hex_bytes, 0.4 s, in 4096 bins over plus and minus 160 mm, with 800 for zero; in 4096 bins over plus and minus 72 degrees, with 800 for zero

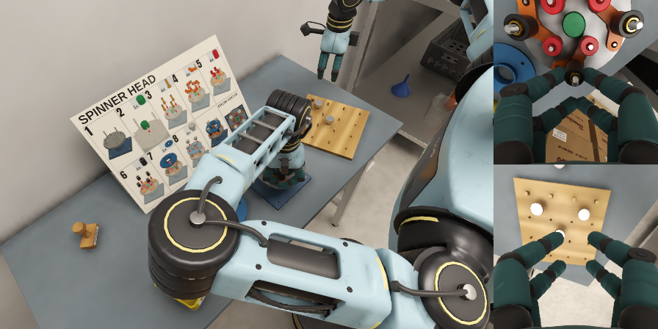R 201 564 692, 0 100 0, 33 0 94, 24, tips 19 -20 131, 19 21 131, -19 20 131, -19 -20 131. L 54 616 380, 1 100 0, 100 -1 -5, 13, tips 18 13 131, 19 -16 131, -19 -4 128, -19 7 128. Base. Camera 739, -4 82 56, 100 5 0

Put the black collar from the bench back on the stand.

800800800800800800C798008008008008008008008008008008008007FE7FC803800800800FFF8018588298007898398007B882F800846825800800800
